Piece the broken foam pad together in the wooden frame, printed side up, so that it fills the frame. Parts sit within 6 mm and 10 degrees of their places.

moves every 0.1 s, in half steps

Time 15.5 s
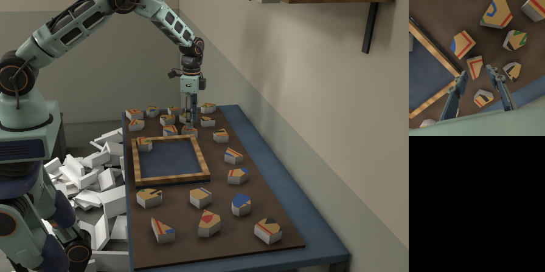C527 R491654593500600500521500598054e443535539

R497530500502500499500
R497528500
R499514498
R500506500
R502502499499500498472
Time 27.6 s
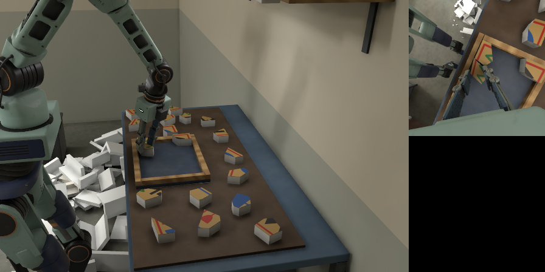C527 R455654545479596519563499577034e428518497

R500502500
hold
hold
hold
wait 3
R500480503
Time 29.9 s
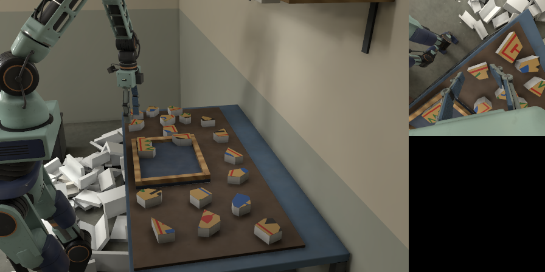C527 R433654607501600499521501598075e423519549

hold
hold
R498516501
R500530503
R500526503
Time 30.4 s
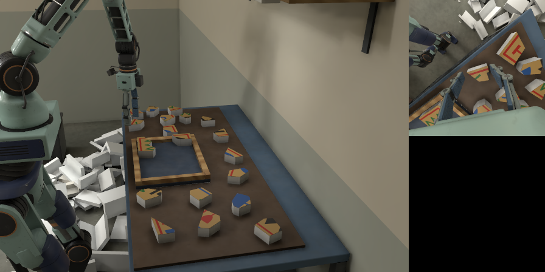C527 R433657607501600500520500598075e424521551

R500514500502500499500
hold
R500500500500498500463
hold
R500500500500500500500
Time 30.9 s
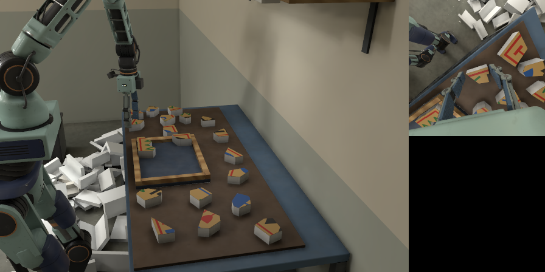C527 R433659607501600500519500598067e424521552

hold
hold
hold
R500498500
R500472500
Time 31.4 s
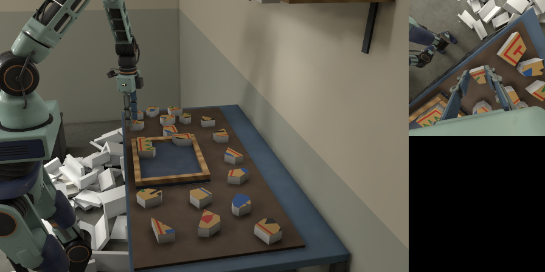C527 R433658607501600500519499598042e424521551

R502442499500502500500
R508434487500510500500
R514444475500522500500
R528458456498540501496
R540472435498558501500
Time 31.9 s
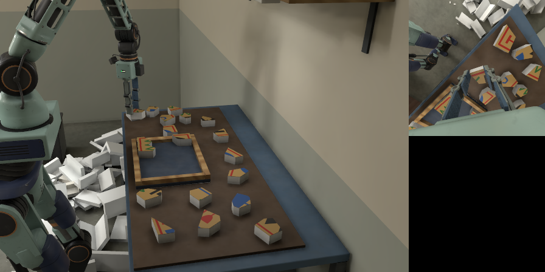C527 R436644602502600500536499593041e418512541

R551486423501570502500
R552496417500574500500
R552504417498576501500
R552508417498576501500
R548512422499570498500
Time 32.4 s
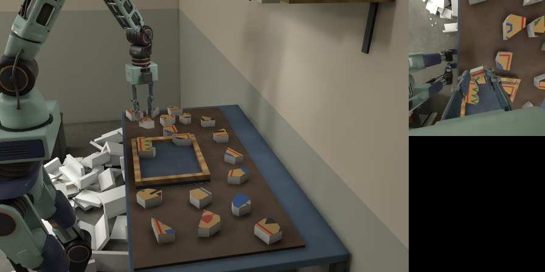C527 R450643579500600500587500549040e415508532

R544514430499562498500
R532512448499546498500
R522508468497530500500
R510504486
R503502498500502500500
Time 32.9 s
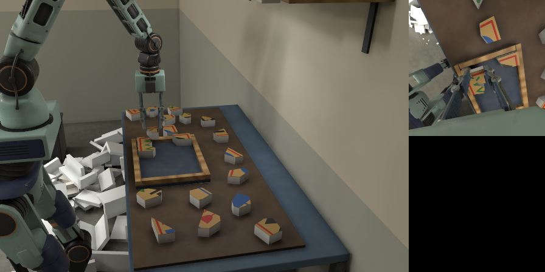C527 R458645567501600499599499513040e416508530

R500500500
hold
R500500500
R503506500500498500500
R506512501501496502500
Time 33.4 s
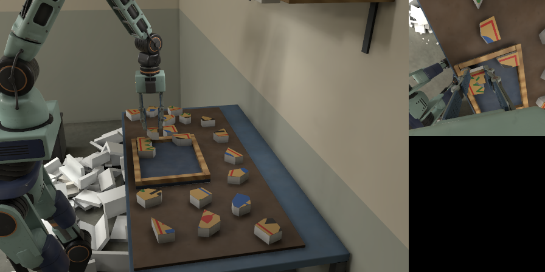C527 R458646567501600500599499514040e416509530

R504520502
R500526500
R500526500500500497500
R500524500
R499516498
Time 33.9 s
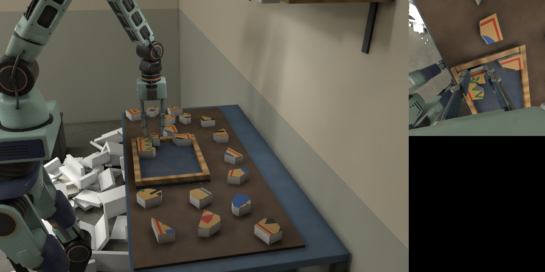C527 R459652567501600500599499515040e421512531

R500506500500500500526
hold
R500500500
hold
hold
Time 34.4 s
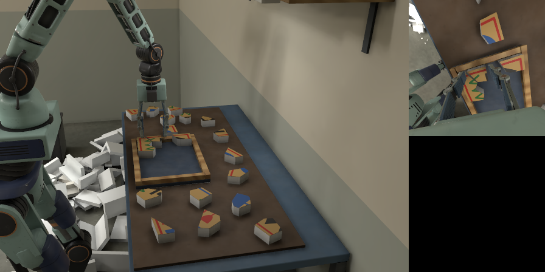C527 R459653567501600500599499515066e421512532

hold
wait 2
R502482506500502500500
R501466516500506500500
R506466540500516500500
R510478566498528501500
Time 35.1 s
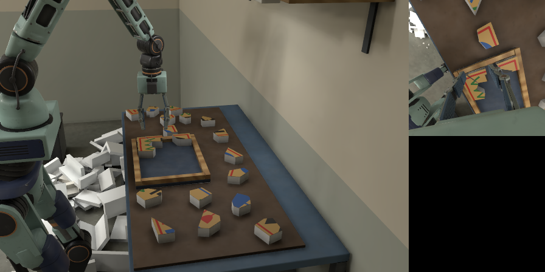C527 R460647573501600500600499506066e418510532

R515490595498540501500
R517498612500550500500
R519502621502552499500
R518502624502554499500
R520502623500554500500
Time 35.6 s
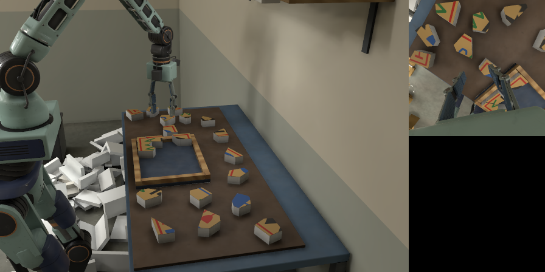C527 R464646605500600500591500460066e422519550

R520502623502552499500
R520508623502552499500
R519514621502552499500
R519524614502550499500
R515528602500544497500
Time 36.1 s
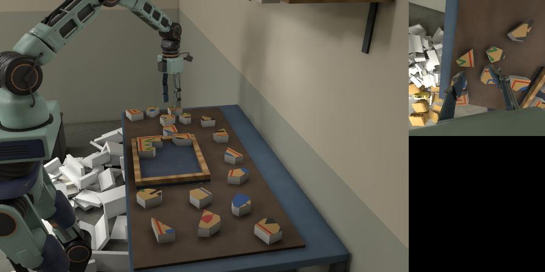C527 R469650637500600500562500422066e424537572

R511526575502532496500
R508518546503520498500
R505508518
R505504504502502499500
hold
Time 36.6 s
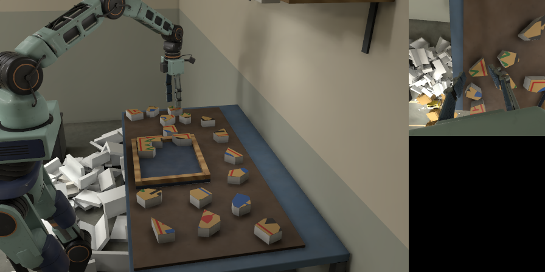C527 R471654645500600500552500414066e424548580

hold
hold
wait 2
R502498499
hold
hold
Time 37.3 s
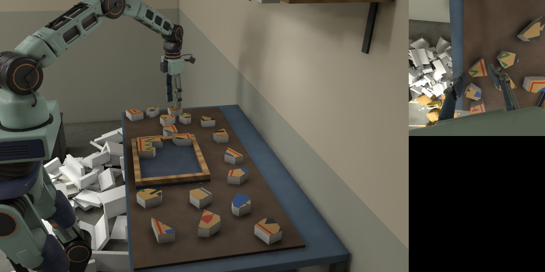C527 R471653645501600500552500414066e424548580

hold
R500518500
R500532500
R502528499
R500514500
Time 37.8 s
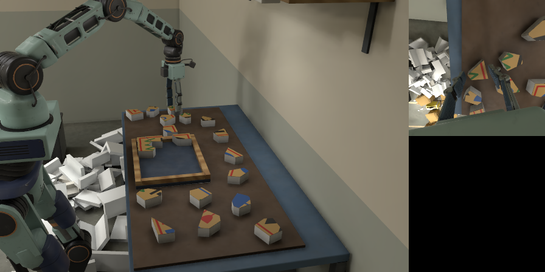C527 R471658645501600500552500414066e424550581

R500506500
R500502500500500500467
hold
hold
hold
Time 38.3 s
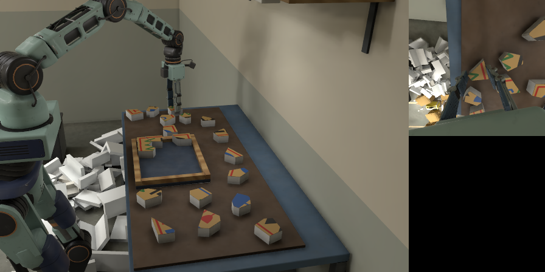C527 R471659645501600500552500414051e425550581

hold
hold
R500496500
R500470500
R499442498500502500500
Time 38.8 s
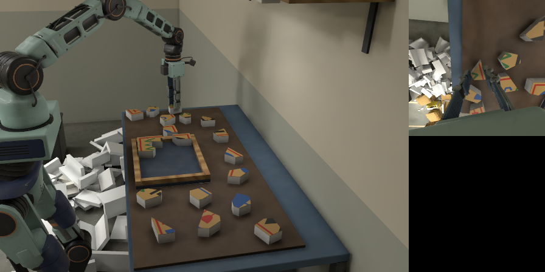C527 R471654645501600500552500414036e424549581

R497434485500508500500
R496442466500518500496
R493460434500532500500
R489474408500546503500
R485486388500554503500
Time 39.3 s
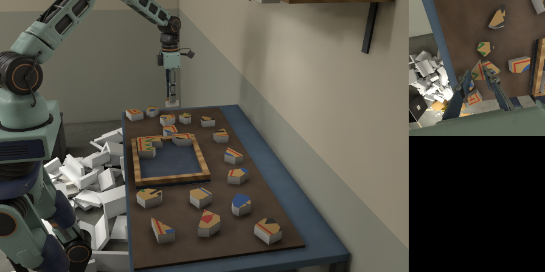C527 R469642629501600501525501403035e420532571

R485494384498558501500
R486500378498560501500
R485500377498562501500
R484498379498560501500
R484498379498560501500
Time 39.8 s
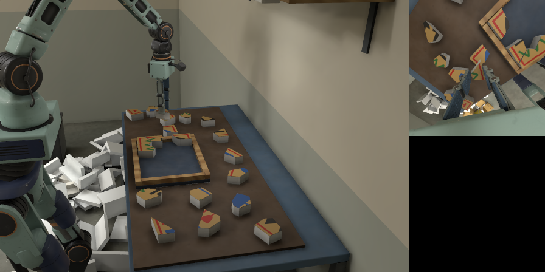C527 R465642596501600502469502405035e412516557

R484500379497560502500
R484500379497560502500
R484500379498560501500
R484500379498560501500
R484504379498560501500
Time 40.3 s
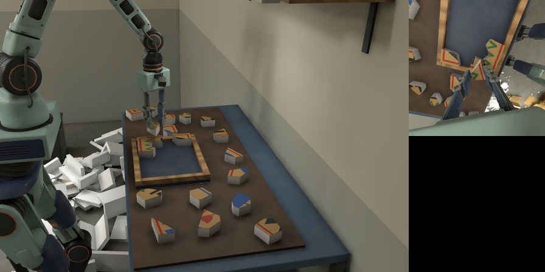C527 R460642562501600501422501438035e406507544

R486508383498558501500
R487510390497556500500
R487512402497550500500
R490512426498536501500
R495510455498522501500
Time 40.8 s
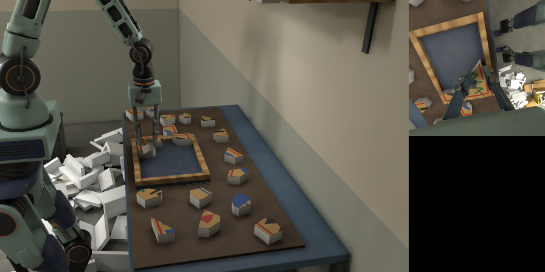C527 R457645537500600501403501477035e405504535

R498506480497510500500
hold
R500498500500500500500
hold
hold
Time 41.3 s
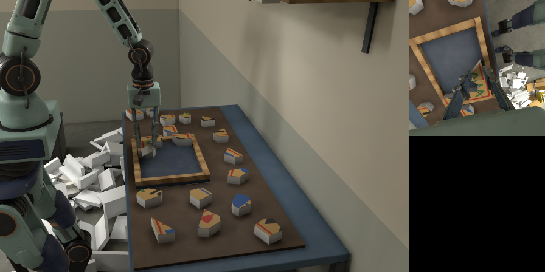C527 R457646535501600500402501480035e405504535

R502508499
R502516496503498500500
R502526496
R499532498
R498532501
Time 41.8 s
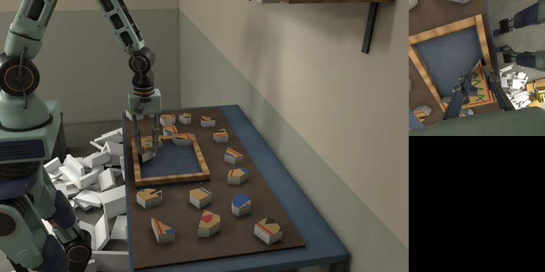C527 R457651535500600501402501479035e410507536

R500528500
R500518500
R500508500500500500523
R500502500
hold
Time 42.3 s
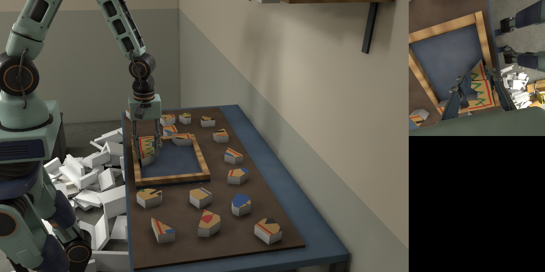C527 R457655535500600501402501479053e414509537

hold
hold
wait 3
R500478497
R501458492
R507458471500498500500
